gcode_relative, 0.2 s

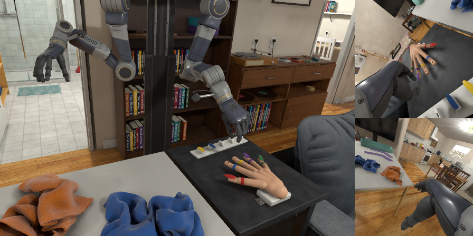R 227 -432 232, 36 15 -92, 87 -42 27, 96, tips 15 -12 123, 21 106 124, 4 106 125, -13 107 122, -28 104 102. L 478 210 88, -3 25 -97, -95 -31 -5, 10, tips 15 -30 124, 15 -64 126, 6 -44 74, -10 -40 66, -22 -39 59. Base. Camera 1216 -168 510, -89 19 -41, 18 98 6

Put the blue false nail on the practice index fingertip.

T1 G91 G1 X0.1 Y-0.7 Z-0.3
T2 G91 G1 X-13.0 Y-15.7 Z1.0 A-0.3 B-0.1 C19.9 S9.3
